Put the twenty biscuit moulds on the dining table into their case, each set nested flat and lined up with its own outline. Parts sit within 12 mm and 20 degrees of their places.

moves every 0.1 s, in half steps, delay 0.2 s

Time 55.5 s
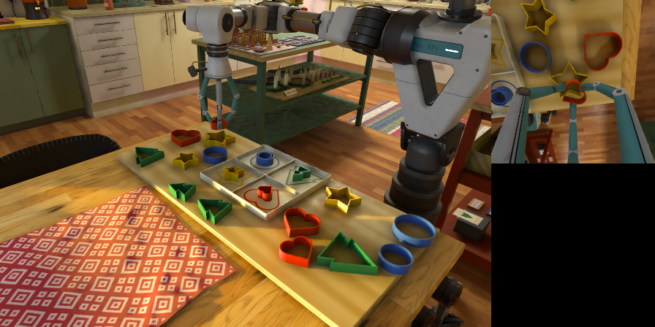C530 R483609492499600501482499598034t500477700i520512699m479512699e520540570

R561498360497438499500e425456403
R559496361498438501500e428452391
R559496361498438501500m509496497
R559498361499438498500i490494497
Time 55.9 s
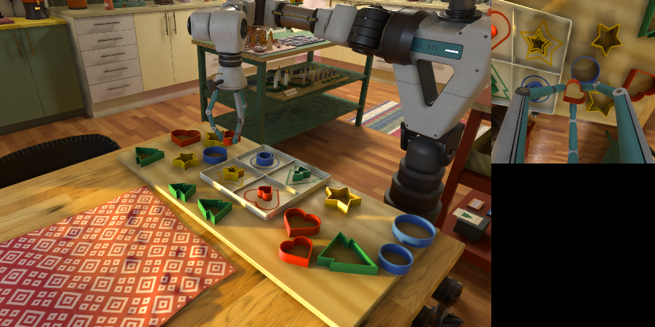C530 R493609467500600501447499585034t500477699i520512700m479512699e506532552

R559500361499438498500
R558500359499438498500e452478360
R557498366498442501500e463482366
R551500379498446501500e474486381
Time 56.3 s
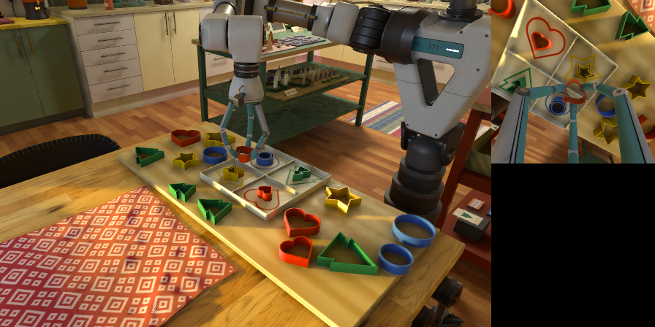C530 R504609440500600501417499556034t500477699i520512700m480512699e495526527

R542504404498458501500e484494405
R529510434497470499500
R519508462497482499500
R508504484
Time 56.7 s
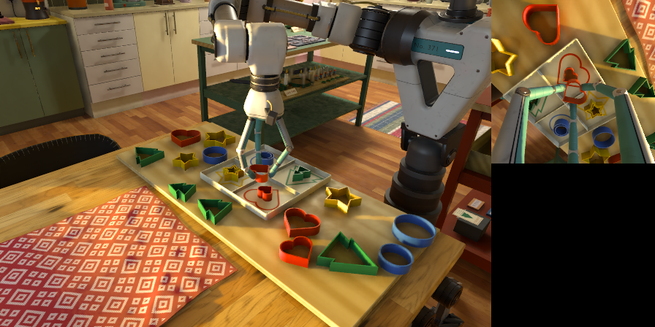C530 R511610424500600501406499533034t500477699i520512700m480512699e492524508

hold
hold
hold
R504508500496504502500
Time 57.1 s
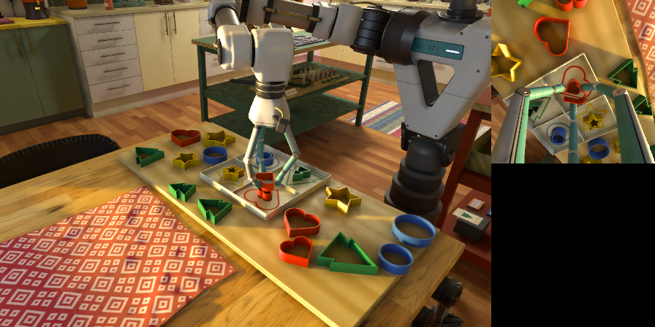C530 R512611420500600500404500528034t500477699i520512700m480512699e492524506

R506518500494506502500
R504524500
R503524501
R503524501
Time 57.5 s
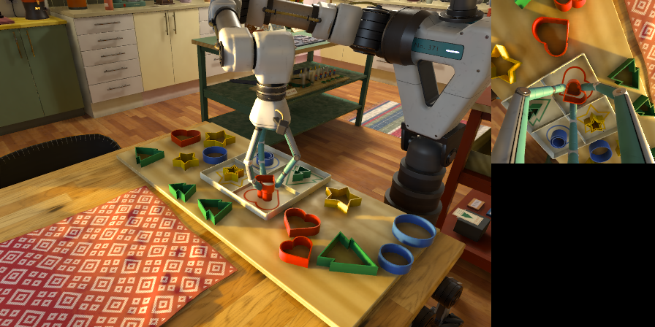C530 R513614420499600498405500530034t500477699i520512700m480512699e492526507

R502526499
R502524499
R502518499
hold
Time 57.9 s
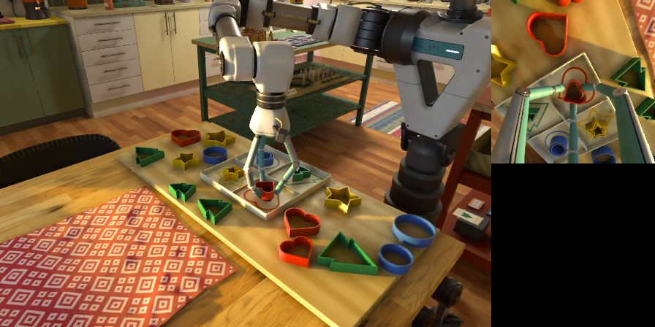C530 R513619420499600497405500530034t500477699i520512700m480512699e491528506

hold
hold
R504500498t500505499i492496498m506497499
Rt500502500i497498500m502499500
Rt500499500i501500500m499500500
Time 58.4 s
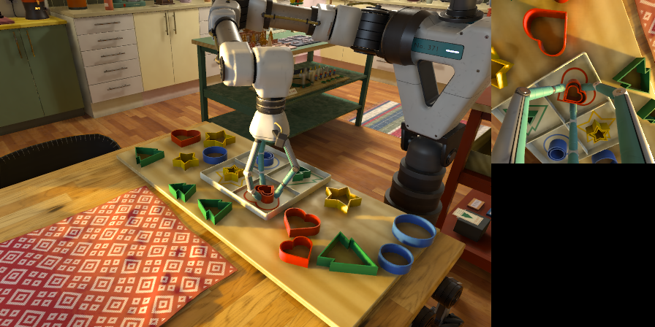C530 R513619420499600497405500530034t500477699i520512700m479512699e491529506

R502500499t500498500i501500500m499500500
Rt500498500i502501500m499501500
R503496501t500498500i502501500m498501500
R503478501t500495500i505503500m495503500
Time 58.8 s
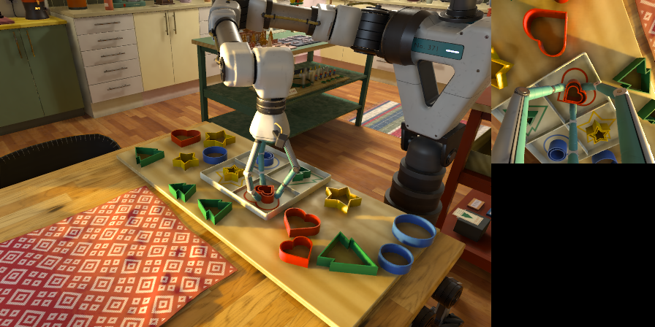C530 R513620420499600497405500530038t500475699i522513700m478513699e491529506

R502458499t500489500i509505500m490505500
R494444500t500490500i508505500
R481444501500502500500e506476510
R452458505502504499500
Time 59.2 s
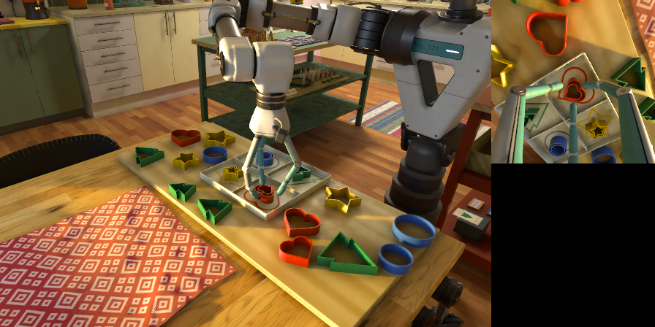C530 R512615420499600497405500530058t500465699i530518700m469518699e492527507

R422474505
R393488508502506499500
R372494510503506501500
R362496512503508501500
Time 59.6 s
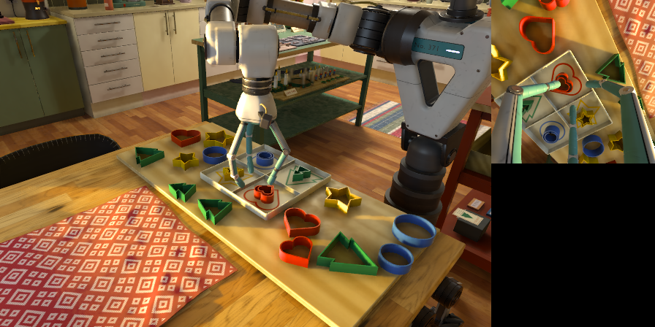C530 R498609421500600498406500533061t500463699i532519700m468518699e492525510

R362498512503508501500
R370502511e497512493
R383508510501506502500e496512486
R410518507501504502500e496510480
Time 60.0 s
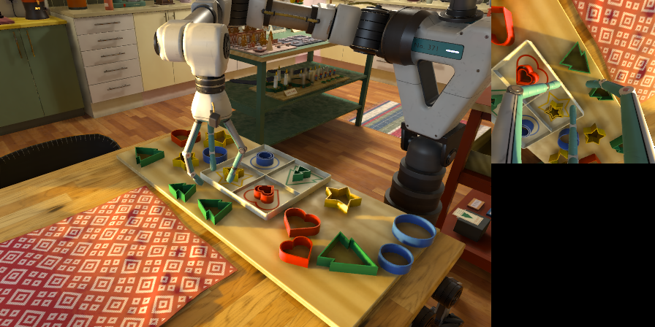C530 R474610423500600500407500537061t500463699i532519700m468518699e492527511

R437524505501504502500e496518486
R467518503e497512488
Re498510494
hold
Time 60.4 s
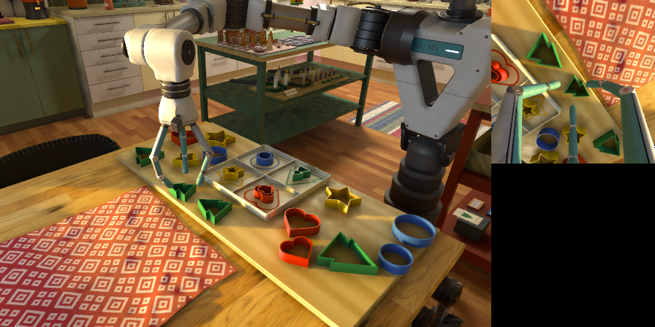C530 R463613424500600500408500539061t500463699i532519700m468518699e491529508

hold
hold
hold
hold
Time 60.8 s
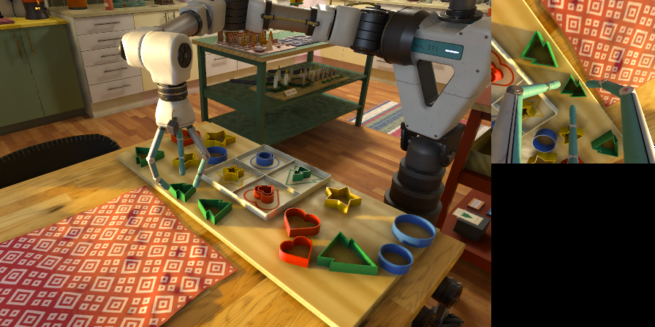C530 R463613424500600500408500539061t500463699i532519700m468518699e491529508

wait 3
R504518498t500505500i495497499m504498500
R504536498
R504542500t500505500i495497500m504498500
R502530499t500505500i496498500m504498500
R504514500t500505500i496498500m504498500
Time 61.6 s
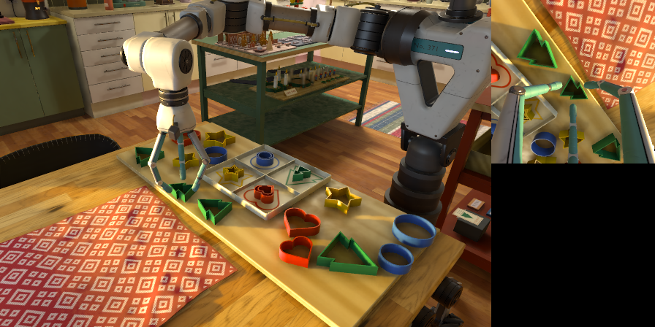C530 R463619424500600500408500539050t500469699i527516699m472516700e491532508

Rt500505500i496497500m504498500
Rt500505500i496497500m504498500
Rt500505500i496498500m504498500
Rt500499500i500499500m504497500
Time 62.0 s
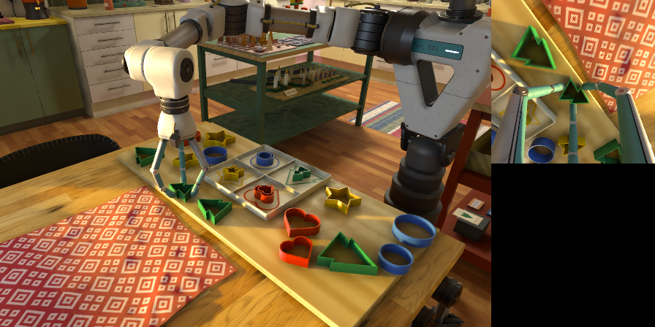C530 R463620424500600500408500539040t500475700i522513700m476514700e491533508

R502494499t500503499i495497499m505497499
R502482499t500507498i490494497m509495497
R504468498t500506498i493497498m505497498
R512452502500496500500t500505499
R526444506500488500500
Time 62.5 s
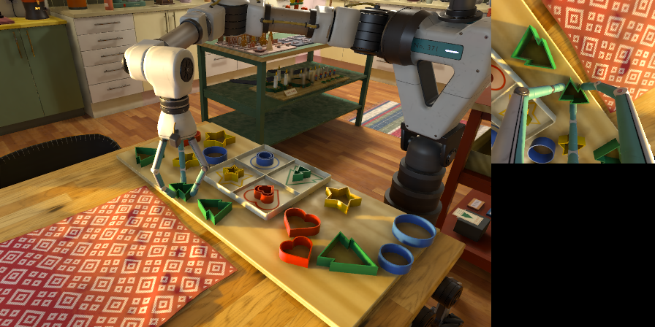C530 R463619424500600500408500539038t500475699i522512699m477513699e491532508

R553446513500476500500i494496498
R584456519500464500500i495496498m506497498
R613472526500450500500e509488548
R632486531502440499500e510492550
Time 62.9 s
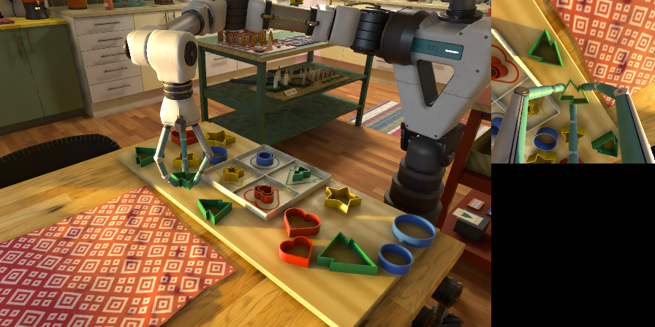C530 R470610426500600500404500527038t500475699i522513699m477513699e492528512

R644496533502436499500e510494544
R647498534502434499500i493495498m506496498e508498536
R648498533502434499500t500506498i492495498m507495498e507500532
R648498533501434497500t500507498i491495498e506500524
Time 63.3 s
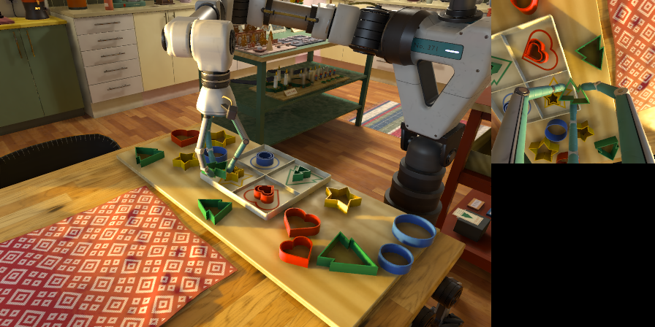C530 R493609431499600500400499491038t500475699i522512699m477513699e493526520

R649498535501434497500e504498516
R645498535501434497500m508495498e502496506
R633500533501440497500
R617504527501448497500
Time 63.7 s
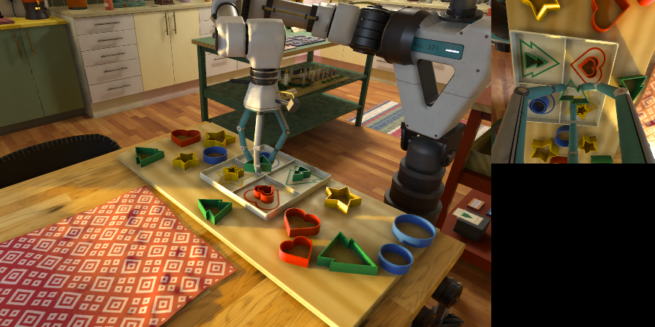C530 R518609438499600500412499453037t500476699i522513699m477513699e494525522

R586508520502462499500
R557510513502474499500
R529508507
R514504503
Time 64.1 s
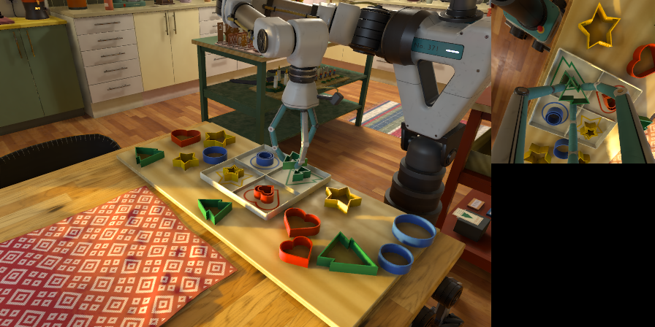C530 R535610442499600500427499432037t500476699i522513699m477513699e493525519

hold
R504498498499500498500
hold
hold
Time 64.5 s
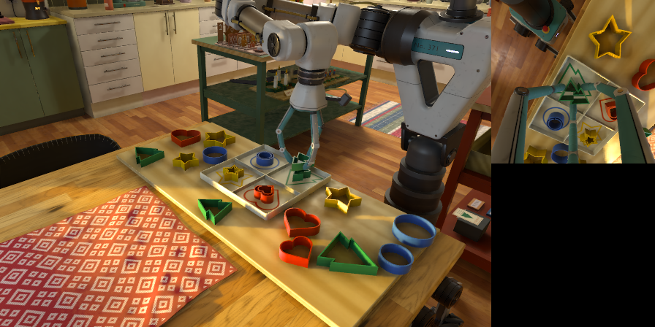C530 R536611443500600500428500430037t500476699i522513699m477513699e493526518

hold
R502498499
hold
R500500500
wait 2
